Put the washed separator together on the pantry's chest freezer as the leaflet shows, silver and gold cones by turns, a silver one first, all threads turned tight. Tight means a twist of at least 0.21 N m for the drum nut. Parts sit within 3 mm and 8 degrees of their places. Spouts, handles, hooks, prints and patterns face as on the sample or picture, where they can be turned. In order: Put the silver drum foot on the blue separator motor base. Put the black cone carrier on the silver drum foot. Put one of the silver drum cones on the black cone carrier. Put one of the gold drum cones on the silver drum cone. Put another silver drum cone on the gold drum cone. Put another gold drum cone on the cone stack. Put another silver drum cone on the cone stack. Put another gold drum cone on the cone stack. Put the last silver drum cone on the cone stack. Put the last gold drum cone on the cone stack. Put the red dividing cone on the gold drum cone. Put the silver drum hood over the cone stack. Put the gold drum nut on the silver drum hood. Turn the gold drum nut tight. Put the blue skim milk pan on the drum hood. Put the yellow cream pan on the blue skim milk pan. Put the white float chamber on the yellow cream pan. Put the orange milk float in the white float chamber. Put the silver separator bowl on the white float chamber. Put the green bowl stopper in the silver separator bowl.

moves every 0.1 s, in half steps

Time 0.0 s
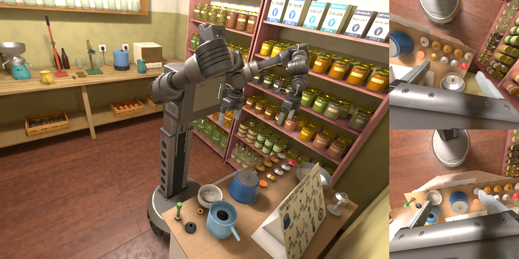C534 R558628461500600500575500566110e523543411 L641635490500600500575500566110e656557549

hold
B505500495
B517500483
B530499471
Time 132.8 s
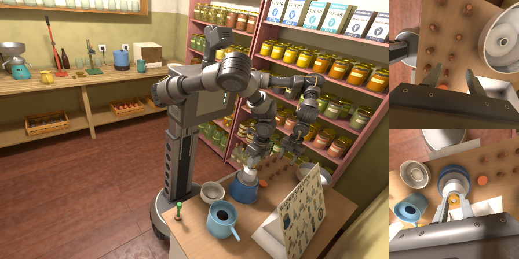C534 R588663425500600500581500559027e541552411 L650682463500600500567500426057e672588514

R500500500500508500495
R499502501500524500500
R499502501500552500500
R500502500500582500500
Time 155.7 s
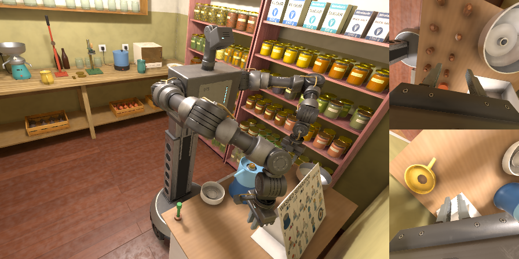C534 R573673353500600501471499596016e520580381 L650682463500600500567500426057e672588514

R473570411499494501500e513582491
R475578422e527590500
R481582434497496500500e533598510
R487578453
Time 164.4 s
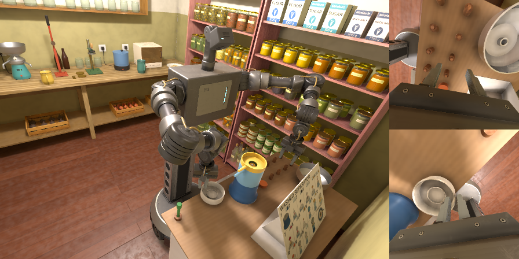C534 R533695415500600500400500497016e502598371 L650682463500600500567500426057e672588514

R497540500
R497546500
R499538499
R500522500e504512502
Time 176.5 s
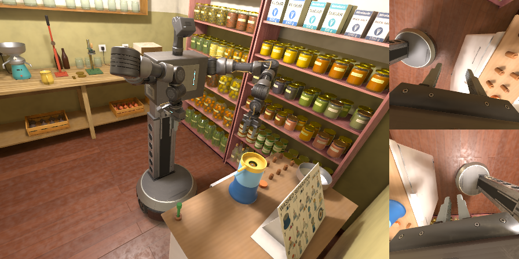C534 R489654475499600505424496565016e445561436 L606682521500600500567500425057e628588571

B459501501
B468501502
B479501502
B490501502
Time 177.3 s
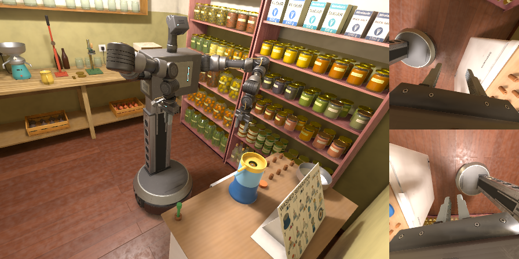C534 R482654487499600506423496563016e438561448 L598683535500600500568500426057e619588586

B495501518
B494501523
L501500501 B492501527
B491501531
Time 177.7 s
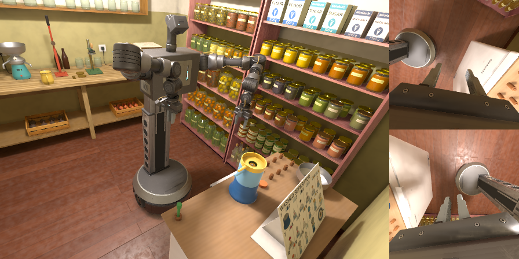C534 R486654491499600505419496559016e445561449 L599682546500600500572500431057e617588598

R501500501 B490501536
B489501540
B487501544
L500500503 B486500549
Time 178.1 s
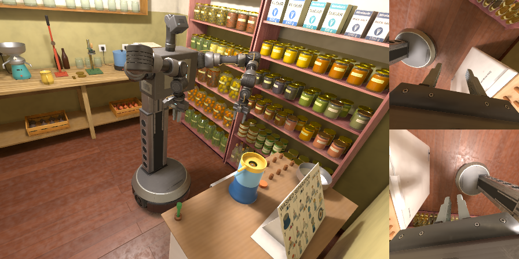C534 R493654497498600505413496549016e457561451 L600682564500600500579500439057e612588618

B486500554
B485500557
B483500561
B482500565
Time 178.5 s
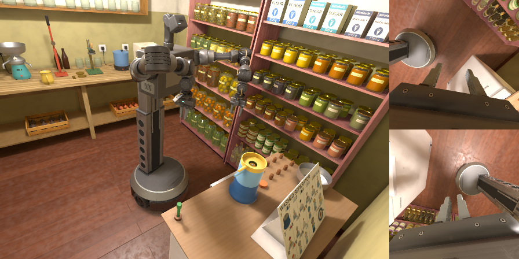C534 R503654507497600505407496535016e474561456 L597682590500600500588500452057e601588645

R499498501 B481500569
B480499572
B480499577
B479499579
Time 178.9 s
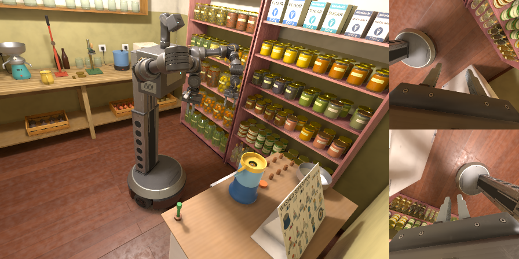C534 R512654522496600504401496517016e494561466 L588682621500600500595500470057e582588676

B478499581
L499498501 B477498584
B477498587
R499500501 B476498588
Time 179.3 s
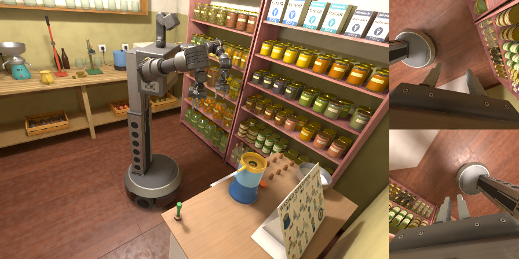C534 R519654541496600503400496494016e514561482 L571682655500600500600500492057e552588707

B475498589
B475498591
B475497592
B475497593
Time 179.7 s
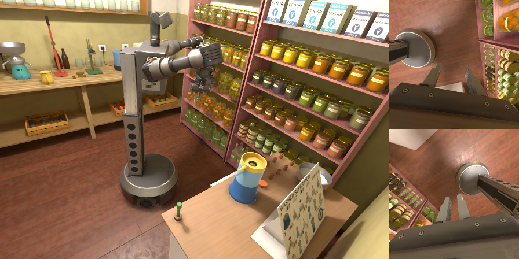C534 R521654563495600502405496469016e531561505 L543682687500600500598500517057e512588732

B474497593
B474497592
B473497592
B473497592
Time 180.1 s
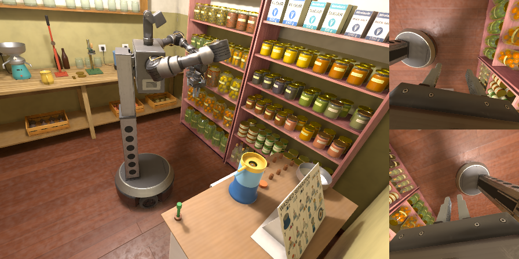C534 R518654587494600501417496445016e543561533 L506682712500600500590500543057e464588747

B473497592
B474497591
B474497590
B474497588
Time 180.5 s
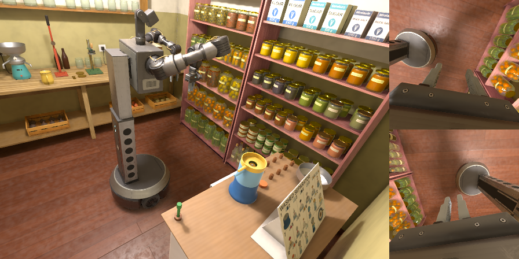C534 R508654608495600499434496425016e546561564 L463682726500600500576500565057e413588748

B474497587
B475497585
B476497583
B476497581
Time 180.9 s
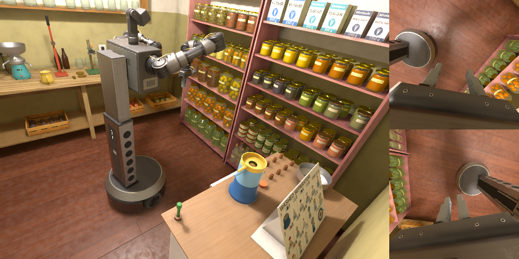C534 R493654626495600498456496410016e542561593 L420682728500600500556500583057e365588737

L501500499 B476497579
B477497577
B478497574
B478497573
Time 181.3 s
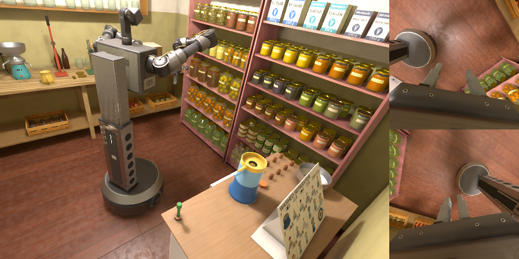C534 R476654639496600497479496402016e531561618 L380682720500600500535500594057e325588716

R501500499 B479497570
B480497567
B481497564
B482498561
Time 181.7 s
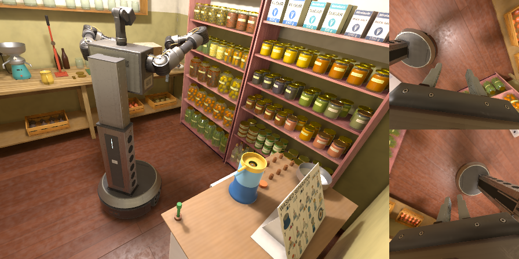C534 R459654646497600496500496400016e517561637 L348682705500600500514500599057e295588689

L503500500 B482498559
B483498557
B485498553
B486498550
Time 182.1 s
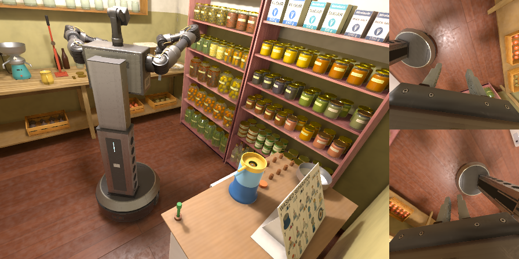C534 R444654649497600495517496402016e503561650 L324682688500600500497500600057e275588663

R503500500 B486498547
B487498543
B489498538
L503498500 B491498534
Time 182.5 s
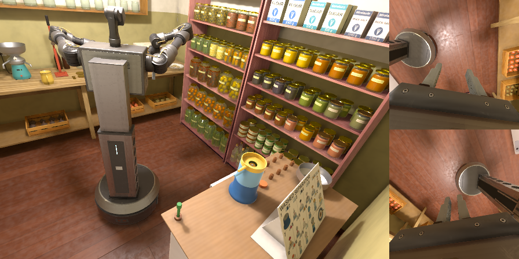C534 R432654649498600495531496405016e490561659 L308682671500600500483500599057e263588641

B491498531
B492498527
B494498523
B495498519
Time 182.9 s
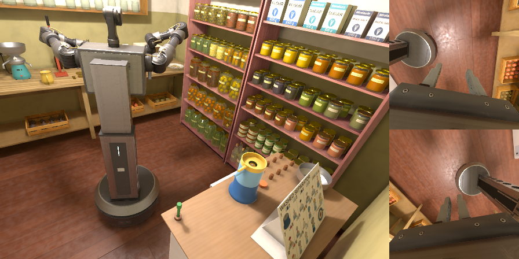C534 R424654649498600495538496408016e482561663 L300682661500600500475500597057e257588626

B496498516
R503500500 L501500501 B497498511
B499498508
hold
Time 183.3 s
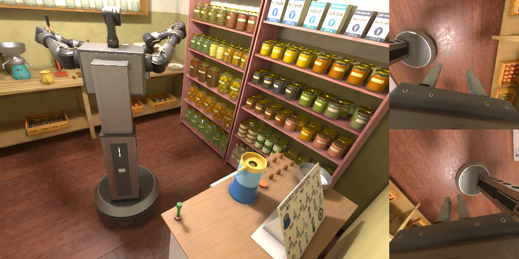C534 R422654648499600495542496409016e478561665 L296682656500600500471500596057e255588620

hold
hold
hold
hold
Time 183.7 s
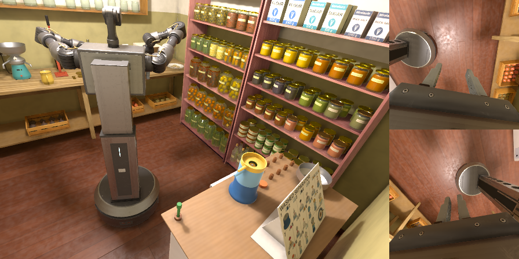C534 R422654648499600495542496409016e478561665 L296682656500600500471500596057e255588620

hold
R500500500
hold
hold
L500502500 B500500500
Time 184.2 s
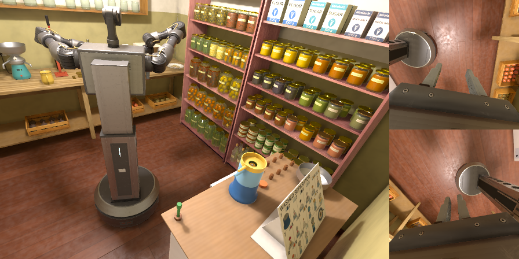C534 R421654648499600495542496409016e478561665 L296682656500600500471500596057e254588619

R500506500e500506500 L500506500e500506500
R501512499e500514500 L500512500e500512500
R501520499e500520500 L500520500e500520500
R500528500e500526500 L500526500e500528500
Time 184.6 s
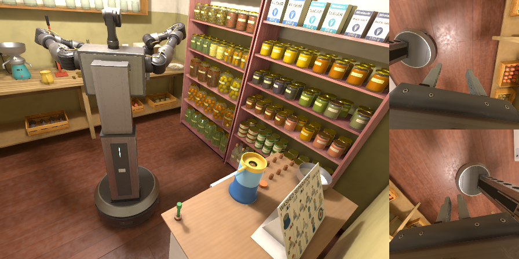C534 R421656648499600495542496409016e478563665 L296685656500600500471500596057e255591619

R499534501e500534500 L500534500e500534500
R500538500e500540500 L500538500e500538500
R500544500e499544501 L500544500e500544500
R500552500e498550504 L501550499e500548500
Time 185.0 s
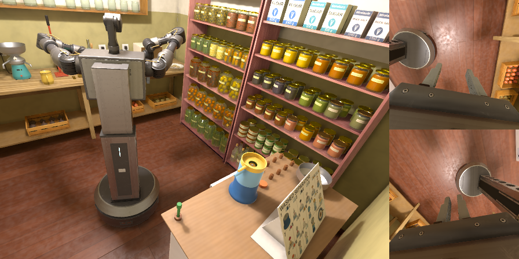C534 R421664648499600495542496409016e478572665 L296693656500600500471500596057e255599619

R500552500e498552504 L500552500e500550500
R500546500e500546500 L500546500e500546500
R500542500e501542499 L500544500e500544500
R501544499e500544500 L500546497e500546500
